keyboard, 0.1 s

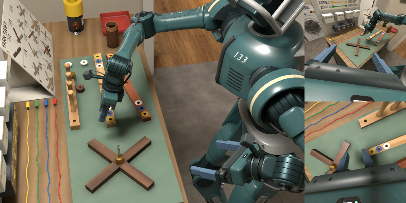R -172 1096 1103, -31 95 -4, -3 3 100, 39. L 138 890 740, -76 39 52, 60 11 79, 110. Base. Camera 1221, 0 69 73, 100 0 0

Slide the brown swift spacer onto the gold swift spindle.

R> a10 f5 w21 j3
